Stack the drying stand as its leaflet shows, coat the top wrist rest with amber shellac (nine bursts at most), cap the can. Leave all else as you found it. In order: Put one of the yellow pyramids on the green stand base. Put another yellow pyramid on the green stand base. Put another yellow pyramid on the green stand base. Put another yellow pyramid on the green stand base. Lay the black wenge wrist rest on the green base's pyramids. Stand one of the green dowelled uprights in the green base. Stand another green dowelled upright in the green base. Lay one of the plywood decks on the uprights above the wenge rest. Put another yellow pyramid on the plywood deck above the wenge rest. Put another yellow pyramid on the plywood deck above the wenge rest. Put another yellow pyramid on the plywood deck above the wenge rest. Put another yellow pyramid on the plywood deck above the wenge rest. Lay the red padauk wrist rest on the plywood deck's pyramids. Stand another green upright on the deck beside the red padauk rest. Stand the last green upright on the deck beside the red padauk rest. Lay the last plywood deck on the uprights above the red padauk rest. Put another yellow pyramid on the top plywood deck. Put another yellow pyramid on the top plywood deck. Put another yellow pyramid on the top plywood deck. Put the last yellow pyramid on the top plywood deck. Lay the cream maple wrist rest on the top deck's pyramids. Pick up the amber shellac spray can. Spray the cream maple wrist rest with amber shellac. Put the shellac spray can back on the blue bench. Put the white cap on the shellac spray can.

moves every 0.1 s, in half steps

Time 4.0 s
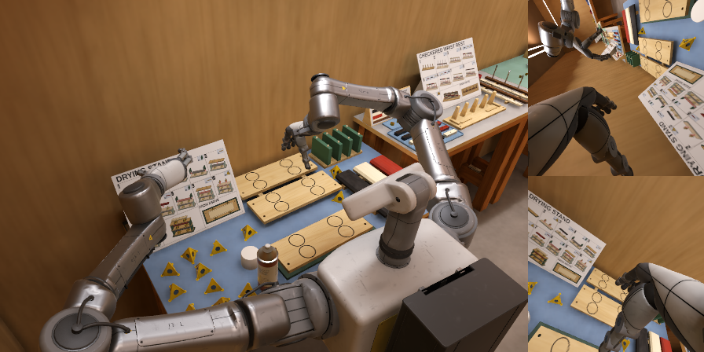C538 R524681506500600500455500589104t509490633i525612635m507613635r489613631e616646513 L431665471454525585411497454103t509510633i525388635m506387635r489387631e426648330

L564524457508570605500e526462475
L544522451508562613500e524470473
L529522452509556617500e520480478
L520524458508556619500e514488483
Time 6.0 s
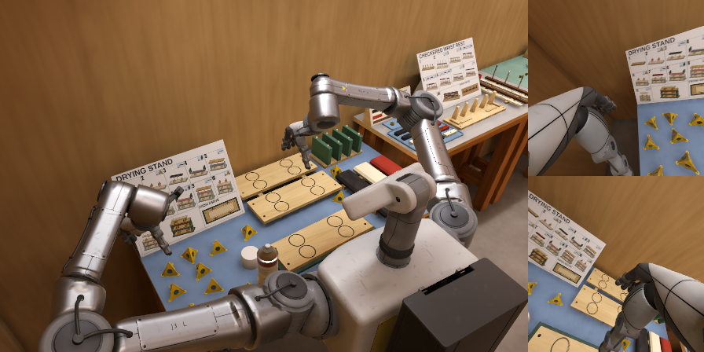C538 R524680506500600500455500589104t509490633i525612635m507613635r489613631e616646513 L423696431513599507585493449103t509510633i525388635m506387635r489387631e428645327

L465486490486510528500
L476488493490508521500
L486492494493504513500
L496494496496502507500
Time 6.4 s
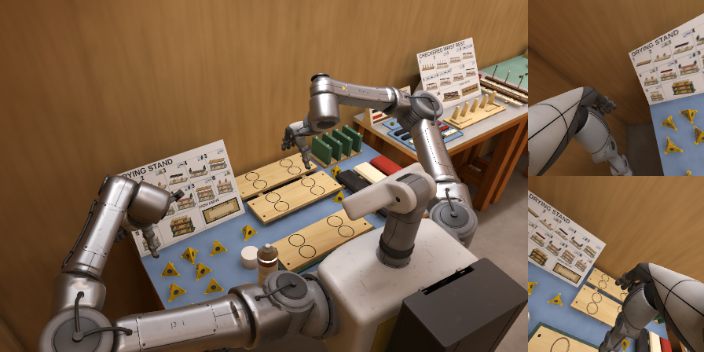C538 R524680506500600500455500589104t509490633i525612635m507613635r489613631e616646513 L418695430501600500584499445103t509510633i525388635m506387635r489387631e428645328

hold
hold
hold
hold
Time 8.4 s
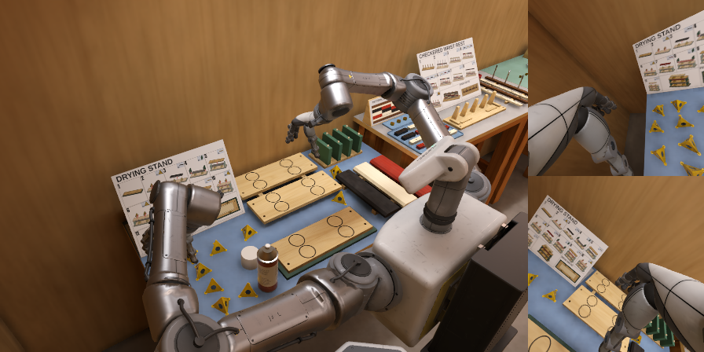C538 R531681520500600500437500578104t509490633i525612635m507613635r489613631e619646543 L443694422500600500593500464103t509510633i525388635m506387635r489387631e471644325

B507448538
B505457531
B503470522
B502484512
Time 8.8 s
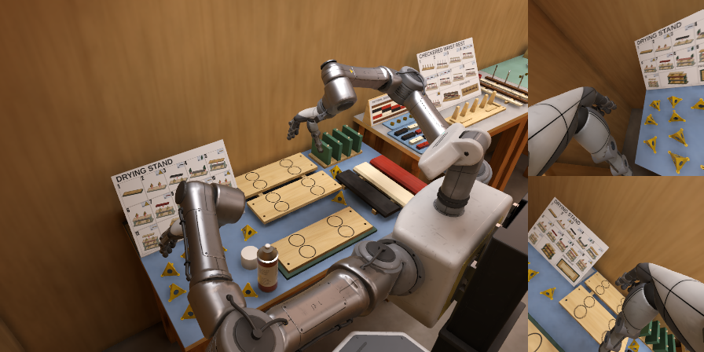C538 R533681525500600500431500572104t509490633i525612635m507613635r489613631e619646557 L454694421500600499596500472103t509510633i525388635m506387635r489387631e491644326

hold
hold
hold
hold
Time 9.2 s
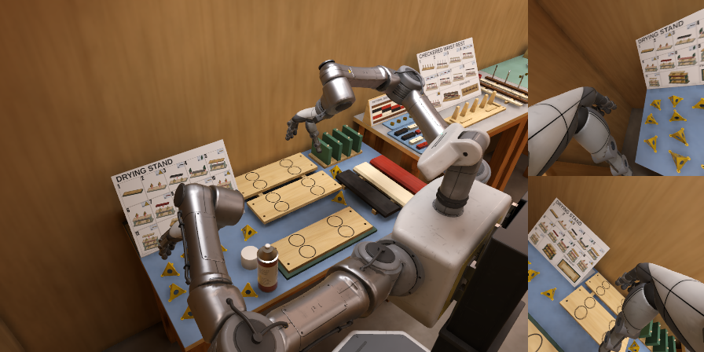C538 R532680524500600500431500572104t509490633i525612635m507613635r489613631e618646558 L453695420500600500596500472103t509510633i525388635m506387635r489387631e493644326

hold
hold
hold
hold
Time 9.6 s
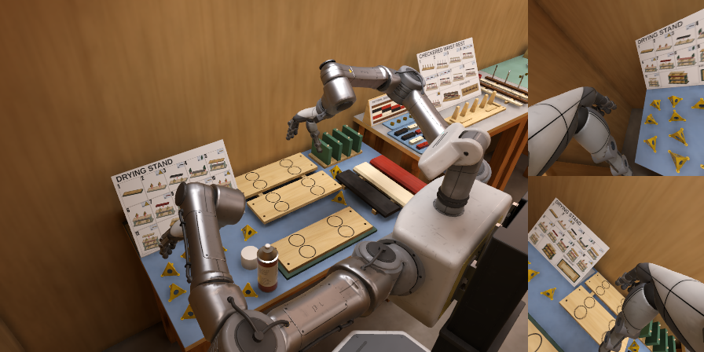C538 R532681525500600500431500572104t509490633i525612635m507613635r489613631e618646558 L453694420500600500596500472103t509510633i525388635m506387635r489387631e493644327

hold
hold
hold
Rr500498500
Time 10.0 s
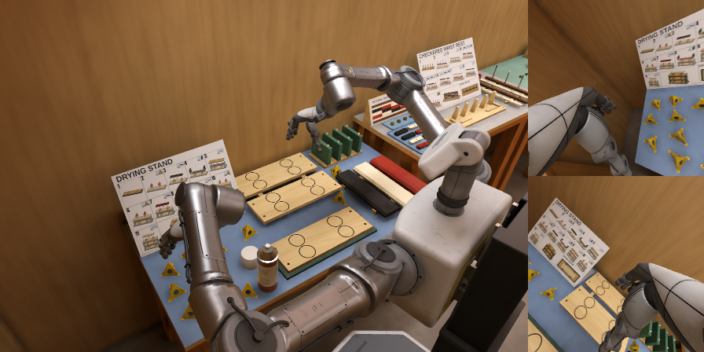C538 R532680525500600500431500572104t509490633i525612635m507613635r489613631e618646558 L453694420500600500596500472103t509510633i525388635m506387635r489387631e493644326

Rr499474500
Ri501500500r499442481
Rr500438454
Rr501463446
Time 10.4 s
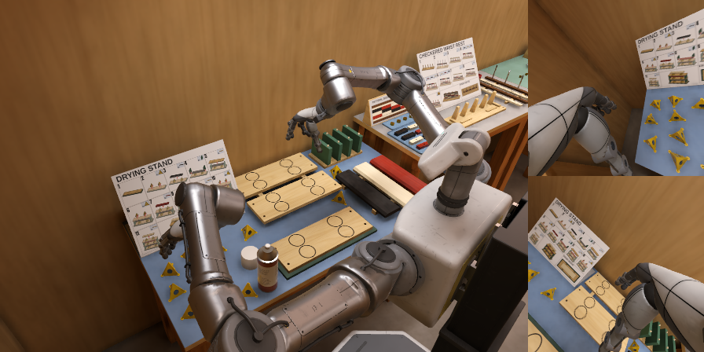C538 R532680525500600500431500572104t509490633i526612635m507613635r488547598e618646558 L453694420500600500596500472103t509510633i525388635m506387635r489387631e493644326

Rr502488465
hold
Rr501499493
R504502501500502500500t501504501i500498501m500498500 L500498503
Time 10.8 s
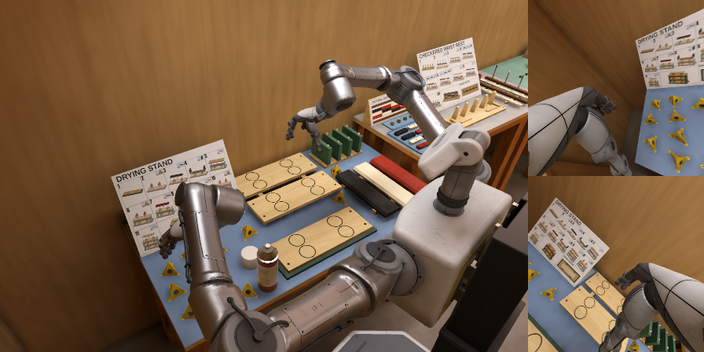C538 R532681525500600500431500572104t509490633i526612635m507613635r490543573e618646558 L453694420500600500596500472103t509510633i525388635m506387635r489387631e493644326

R514516506501508499500t501507501i500494501m500494500 L487502513
R527536516503518500500t502510500i500491500m500491500 L469504525
R542560526506530500500t502510500i500492499m500490500 L445510543500502500500
R554578534506540497500t502510500m500490500e521498504 L426512556
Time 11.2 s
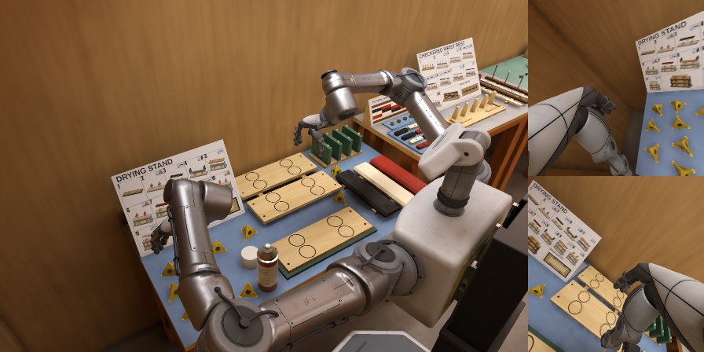C538 R538690529501600502443498582083t511502634i526601636m506602635r490543571e620648559 L445696427501600500596499471103t509510633i525388635m506387635r489387631e488645332

R561592539507548496500t502510500i500495499m500490500e518482499 L420516562501502501500
R568598540510552496500t502510500i500493500m500489500e511476494 L425514557
R570602540510552496500t502510500i500490500m500489500e501478493 L442510543500502503500
R570602543510554496500t502510500i500490500m500489500e490482493 L462504529
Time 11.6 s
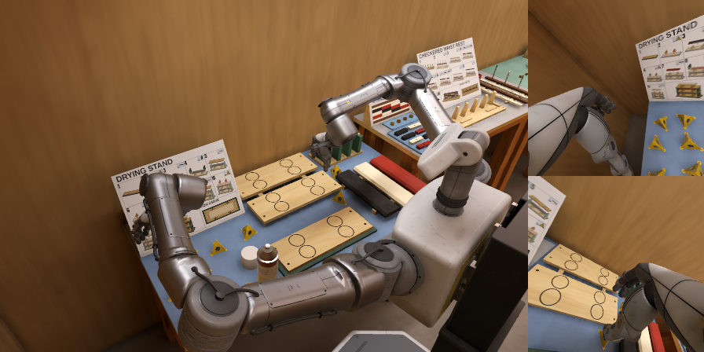C538 R551711537505600507476494597059t513515634i526592635m506588635r490543571e624644559 L430699437501600499595499470103t509510633i525388635m506387635r489387631e479646344

R570602543510554496500t502510500i500489500m500489500e479492493 L483500514
R570602543509554494500t500502500i500489500m500495500e475510497
R569602541509552494500t500502500i500495500m500496500e470520498 L503498500501500501500
R568602543509552494500t500502500i500496500e472536503
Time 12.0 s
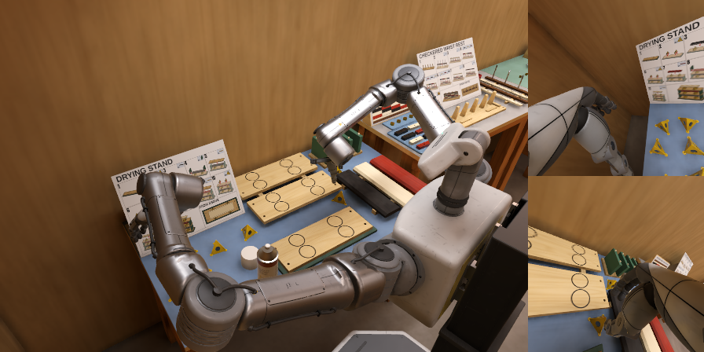C538 R565732546511599510513488598044t514520634i526581635m506580635r490543571e620645558 L429699439500600500595500470103t509510633i525388635m506387635r489387631e477647346

R562596540510550496500t500508499i500497500m500495499r500501499e469538503
R556584534509544497500t500499500i500499500m500499500r500501500e476538504
R542562526506532497500t500502500i500499500m500499500e484534504
R530542516503522497500t500498500m500502500r500500501
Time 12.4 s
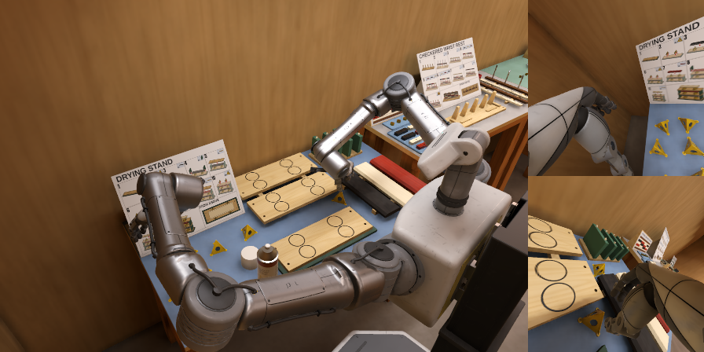C538 R576748553516598511540483590039t514523634i526579635m506578635r490544571e616652559 L429699439500600500595500470103t509510633i525388635m506387635r489387631e478647346

R516520507
Rt500499500
hold
R503498500
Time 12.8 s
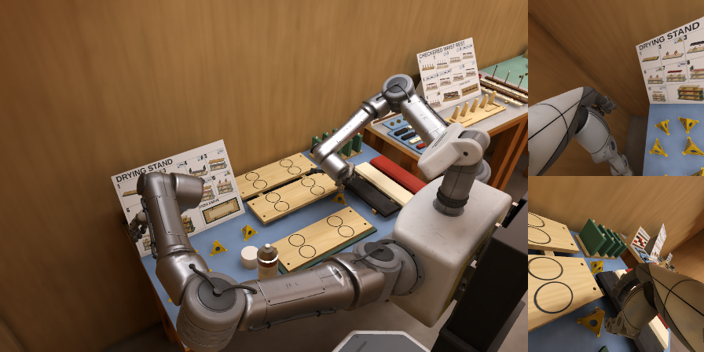C538 R577750553517598511542483589040t514523634i526578635m506579635r490544571e616654560 L429699439500600500595500470103t509510633i525388635m506387635r489387631e478647346

hold
hold
R504498501
hold
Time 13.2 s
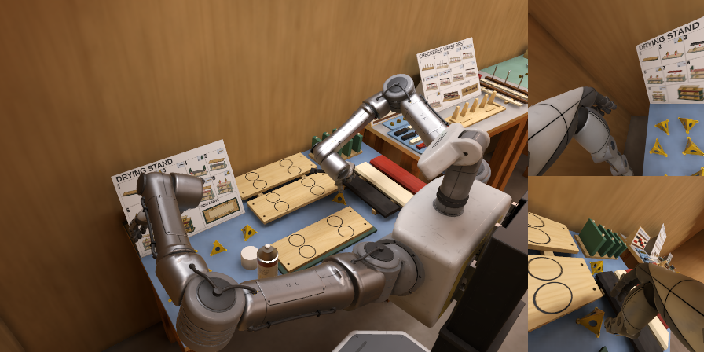C538 R577749553517598511542483589040t514523634i526578635m506579635r490544571e616654560 L429699439500600500595500470103t509510633i525388635m506387635r489387631e478647346

hold
R503500500
R501514499
R500532497
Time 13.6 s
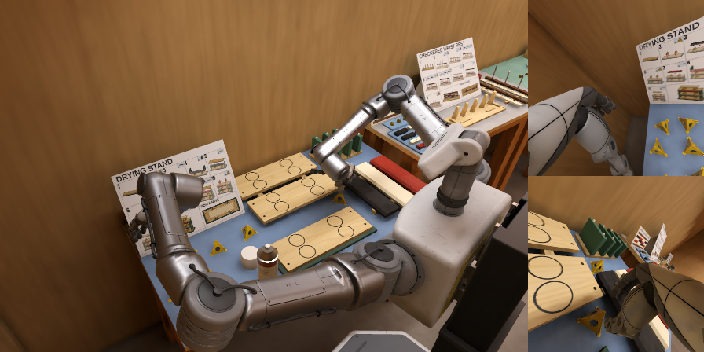C538 R577751553517598511542483589040t514523634i526578635m506579635r490544571e616655560 L429699438500600500595500470103t509510633i525388635m506387635r489387631e478647346

R501552499
R500562500501500501500
R501556499
R501540499
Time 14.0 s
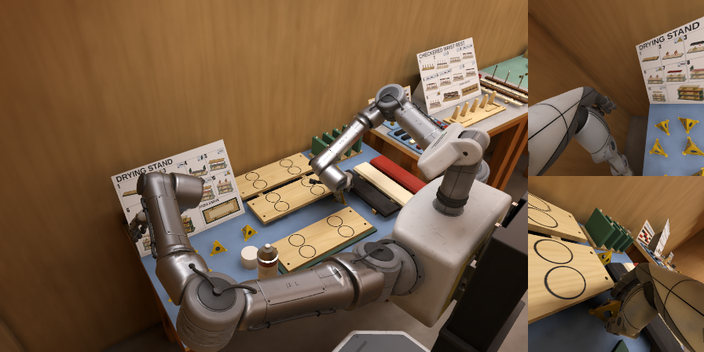C538 R577763553517598511542482589040t514523634i526578635m506579635r490544571e612663560 L429699439500600500595500470103t509510633i525388635m506387635r489387631e478647346

R503520500
hold
Ri500501500
hold
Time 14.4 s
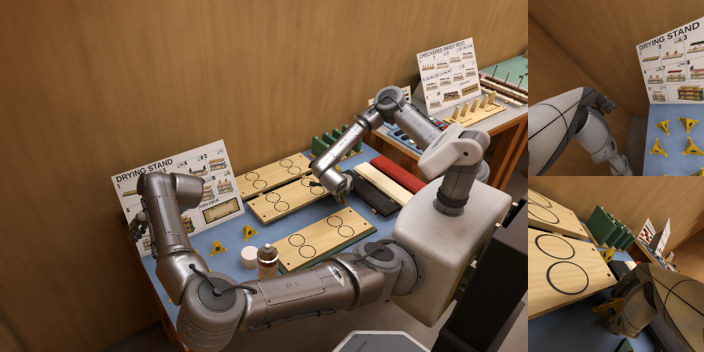C538 R577765553517598511542482589040t514523634i525578635m506579635r490544571e612665560 L429699439500600500595500470103t509510633i525388635m506387635r489387631e478647346

Rt500501500i500499500m500499500
Rt501504500i500495500m500496500
Rt501508500i500492500m500492500
Rt502510500i500490500m500490500
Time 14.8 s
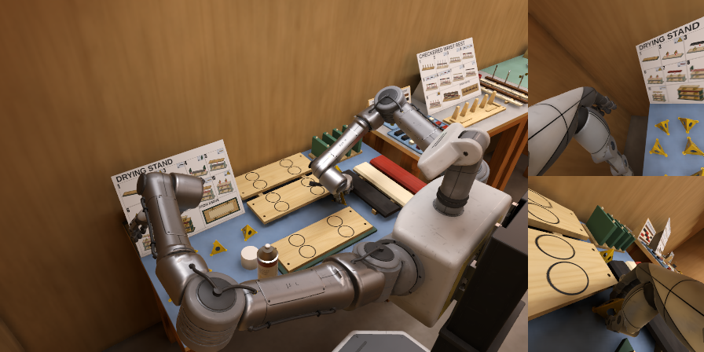C538 R577765553517598511542482589028t515528634i525572635m506573635r490544571e612665560 L429699439500600500595500470103t509510633i525388635m506387635r489387631e478647346

Ri500496500m500496500
Rt500498500m500496500
Rt500501499i500498499m500499499r500500499
Rt500503499i500497499m500498499r500500497
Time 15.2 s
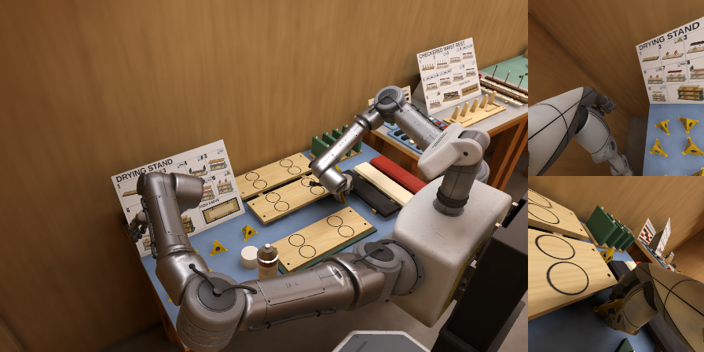C538 R577765553517598511542482589024t515529634i526569635m506570635r490544571e612665560 L429699439500600500595500470103t509510633i525388635m506387635r489387631e478647346

Ri500498500m501500500
Rr500500497
R503496500m500499500r500500497
R501482499i499497499
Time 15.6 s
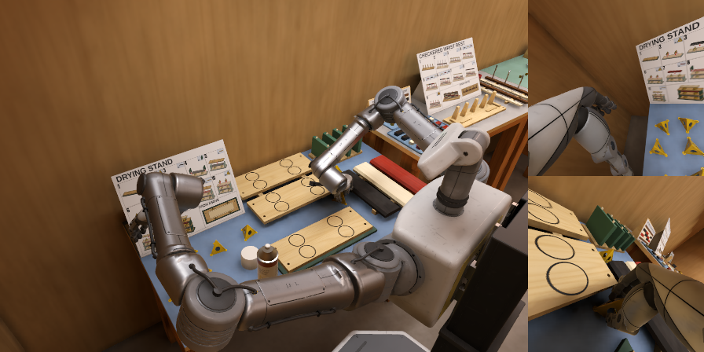C538 R577764553517598511542482589023t515531634i526569636m507570635r490544567e612665560 L429699439500600500595500470103t509510633i525388635m506387635r489387631e478647346

R500466494500496500500m500498499r500501498
R496448476500482500500
R492442455500466500500t500504500
R485452431500450500500m500499500
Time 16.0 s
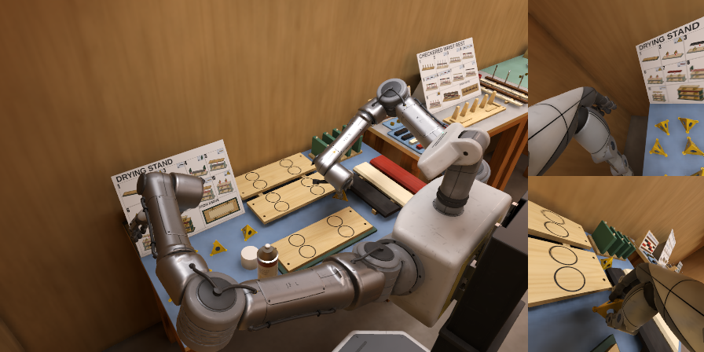C538 R575754547515598514527482595022t515530634i525568635m507569635r490545565e612658559 L429699439500600500595500470103t509510633i525388635m506387635r489387631e478647346

R481470418500440500500
R479484414500434500500t501505499m500498500
R479494414500432500500i500497500
R479502414500434500500
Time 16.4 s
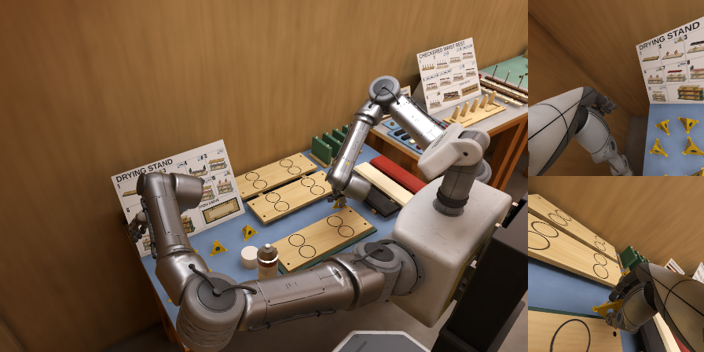C538 R570751530507598520480482596022t515531634i526568636m507569635r490545565e603653554 L429699439500600500595500470103t509510633i525388635m506387635r489387631e477647346

R481506418500438500500t501505499m500497499r499500499
R485514431497448500500
R489522446497460500500
R495528472499476501500
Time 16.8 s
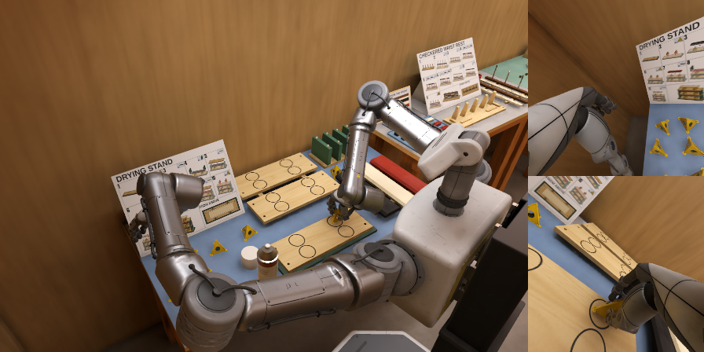C538 R566755516500598520449483584021t515531634i526568636m507569635r489545564e593655549 L429699439500600500595500470103t509510633i525388635m506387635r489387631e477647347

R500526489
R503516500
R503504500500500500500
Rt501505499i499496499
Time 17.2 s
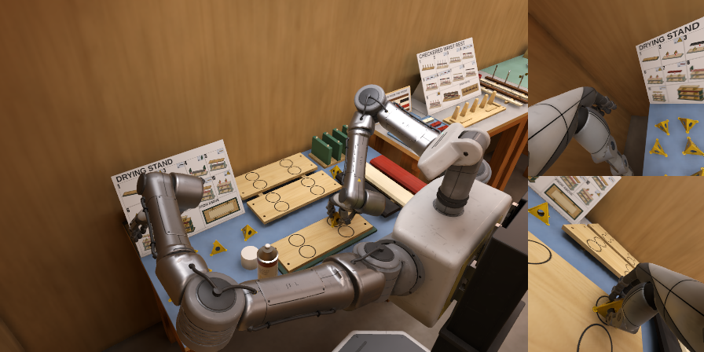C538 R566758516500598520447483583021t515531634i526568636m507569635r489545564e591658549 L429699439500600500595500470103t509510633i525388635m506387635r489387631e477647347

hold
hold
Lr500502500
Lr499521500
